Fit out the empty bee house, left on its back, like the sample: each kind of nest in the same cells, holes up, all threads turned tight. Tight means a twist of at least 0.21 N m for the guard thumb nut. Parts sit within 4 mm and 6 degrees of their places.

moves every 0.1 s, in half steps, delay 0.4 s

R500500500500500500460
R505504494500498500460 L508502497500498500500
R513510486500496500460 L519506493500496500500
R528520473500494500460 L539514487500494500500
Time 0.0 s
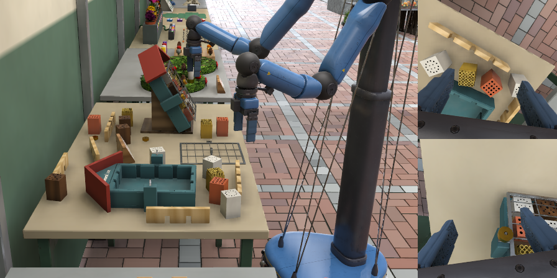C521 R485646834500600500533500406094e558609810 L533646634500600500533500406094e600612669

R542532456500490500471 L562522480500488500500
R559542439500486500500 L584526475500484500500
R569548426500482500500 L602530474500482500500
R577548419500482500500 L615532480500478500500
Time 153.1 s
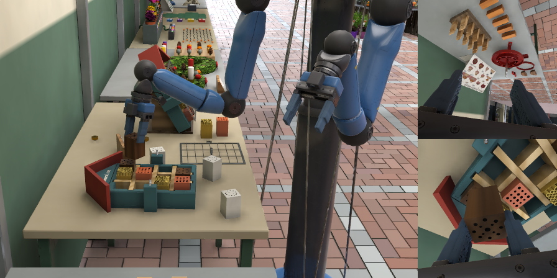C521 R444657638487597478586501450048e522631670 L558599528457571444579500439072e610624595

R510542463498476499500
R506538483500488500500
R503526495
R502514501
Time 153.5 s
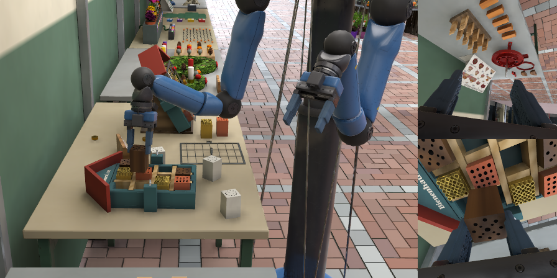C521 R450659619497597475599500490048e519630666 L558599528457571444579500439072e610624595

hold
hold
hold
R501504498
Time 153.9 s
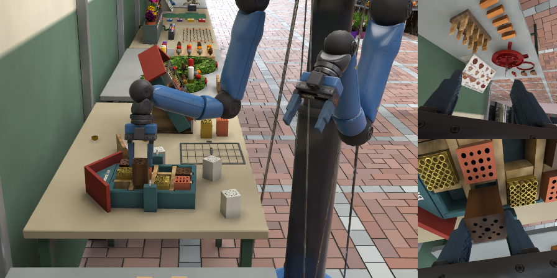C521 R451667614500597475600500501048e520630665 L558599528457571444579500439072e610624595

R503508497500498500500
R503512499
R500516500
R500528500
R500538500
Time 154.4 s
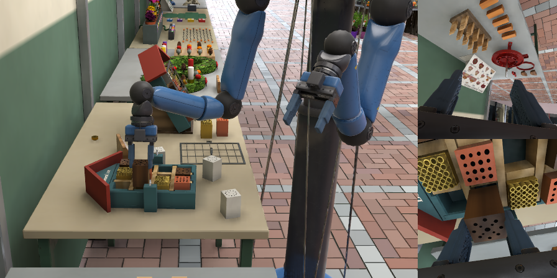C521 R452668613500597475600500501048e520630666 L558599528457571444579500439072e610624595

R502542501
R500538500
R500528500
R500516500
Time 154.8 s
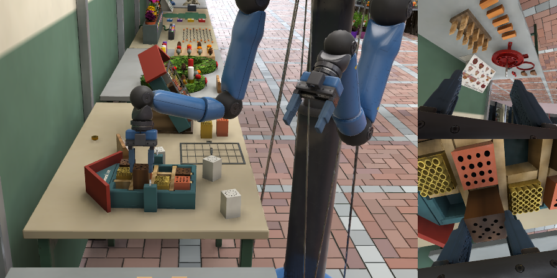C521 R452673613500597475600500501048e521630666 L558599528457571444579500439072e610624595

hold
hold
R500500500
hold
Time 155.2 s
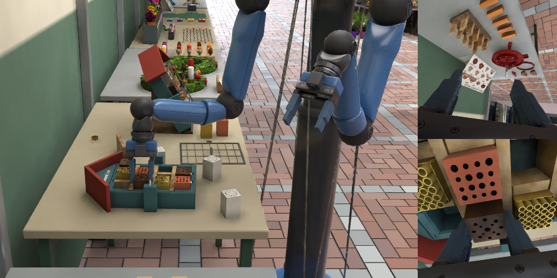C521 R452680614500597475600500501048e522630667 L558599528457571444579500439072e610624595

R500500500500500500510
R500500500500500500507
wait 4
R502498501
R502488501
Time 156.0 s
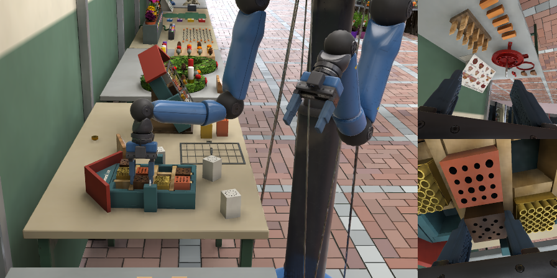C521 R452681614500597475600500502052e522630667 L558599528457571444579500439072e610624595

R500472500
R501448498
R505428498500498500516
R522420490500494500500
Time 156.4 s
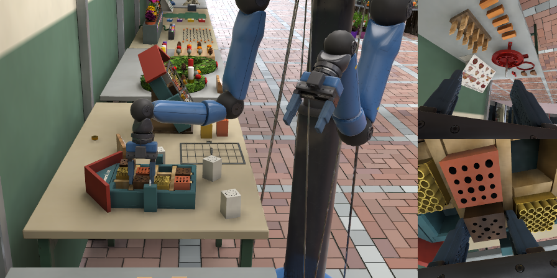C521 R452680614500597475600500502055e522630667 L558599528457571444579500439072e610624595

R543426483500486500500
R573448472500478500500
R595472460498470499500
R607490455499466497500
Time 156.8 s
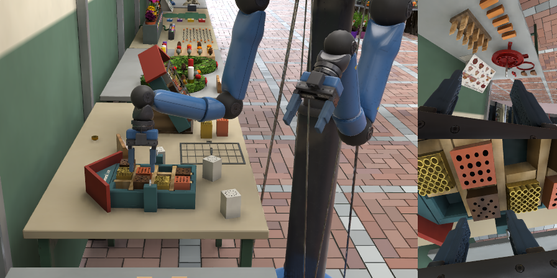C521 R453668613500597474600501503055e521630666 L558599528457571444579500439072e610624595

R612498453501464498500
R617500453500462500500
R617502453498462499500
R615502452499464497500
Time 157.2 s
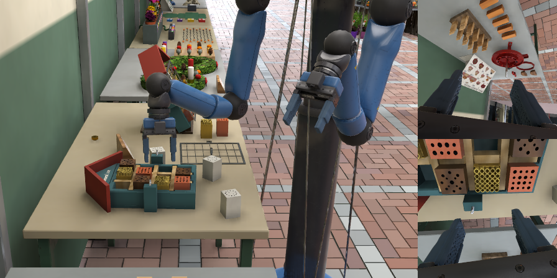C521 R470658606505597474598501521071e525631666 L558599528457571444579500439072e610624595

R615500452499464497500
R614500454499462497500
R611506455501464498500
R601522458500468500500
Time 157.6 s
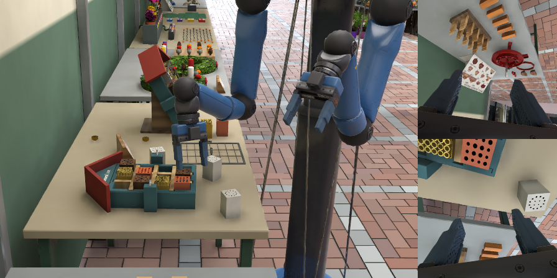C521 R496658595511597477588501548071e532632669 L558599528457571444579500439072e610624595

R582538465498474499500
R555552477499482497500
R530558487499490497500
R513550495
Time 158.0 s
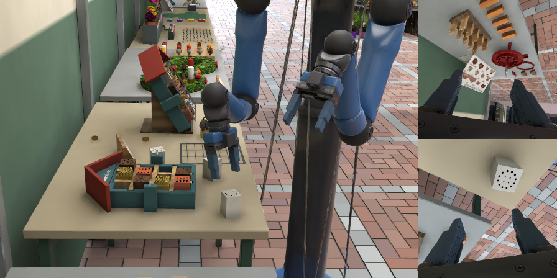C521 R523660584517597482570500571071e534632666 L558599528457571444579500439072e610624595

R503534499
R500516500
hold
hold
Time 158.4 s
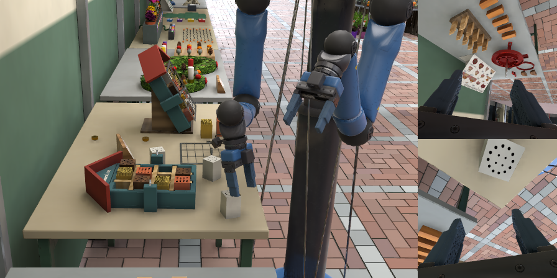C521 R531671581520597484563500577071e535632667 L558599528457571444579500439072e610624595

B500501499
B500504492
B500509480
B501516466
B501523453
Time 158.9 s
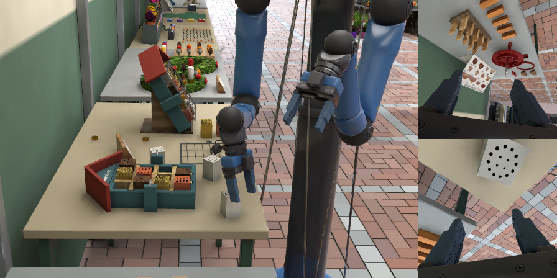C521 R531674581520597483563500577071e535632667 L558599528457571444579500439072e610624595

B502528442
B502531435
B502533431
B502534430
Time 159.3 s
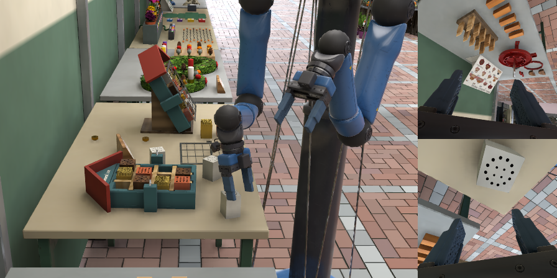C521 R528674584519596482569500572071e539632669 L551598529453571447574500433072e609624593

B502532431
B502529437
B502526444
B502522455
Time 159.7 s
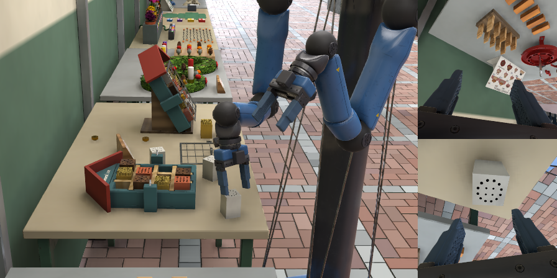C521 R525673591514597478584500554071e555632673 L534599533442571460557500418072e604624581

B501515467
R499500502 B500508481
hold
hold
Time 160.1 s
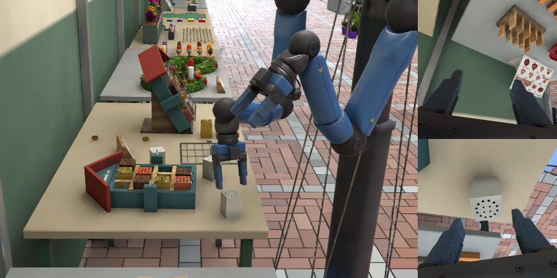C521 R522673598510597476592500539071e567632673 L521599539436571471542500409072e598624574

hold
hold
hold
hold
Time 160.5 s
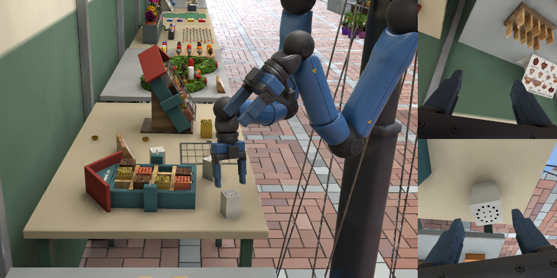C521 R522674600509597475593500536071e569632673 L519599541435571473539500408072e597624573

hold
hold
hold
R500508500500500500490
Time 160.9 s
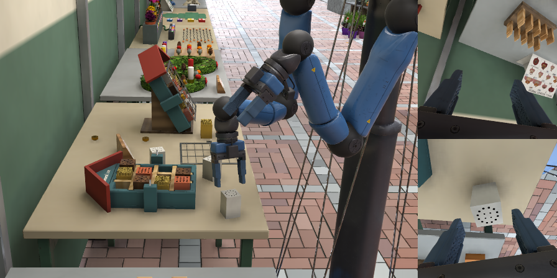C521 R522674600509596475593500536071e569632673 L518599541435571473539500408072e597624573

R502518496
R504530491
R505540489500502500500
R503534493
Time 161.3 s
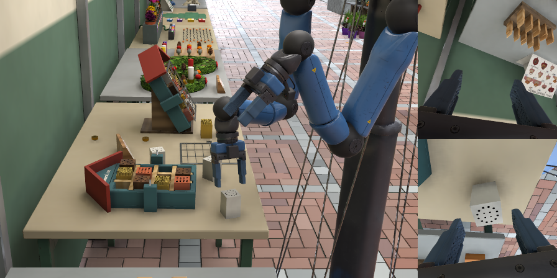C521 R522674600509597475593500536071e569632673 L519599541435571473539500408072e597624573

R502522496
R501512498
R501504498500500500460
R501502498500500500460
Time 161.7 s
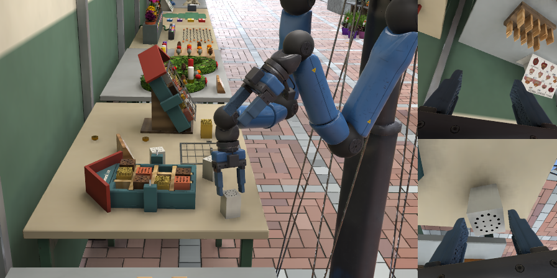C521 R522681598509597476594500535061e569632673 L519599541435571473539500408072e597624573

R500502500500500500460
R500502500500500500490
R500502500500500500490
R500502500500500500490
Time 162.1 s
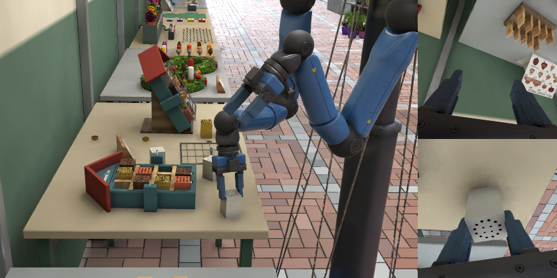C521 R523683598509597476594500535048e569632673 L518599541435571473539500408072e597624573

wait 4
R500492500
R500476500
R501450498
R500428500500502500500
R490418507500510500500
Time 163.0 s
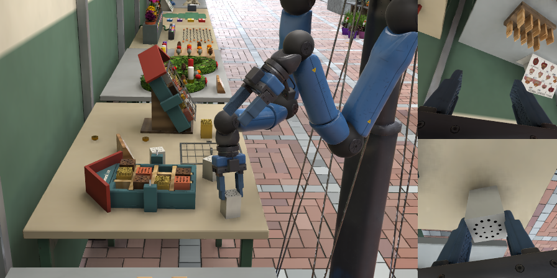C521 R523683598509597476594500535048e569632673 L519599541435571473539500408072e597624573

R478418514500522500500
R459438523500540500500
R438462533500558500500
R423482544500574500500
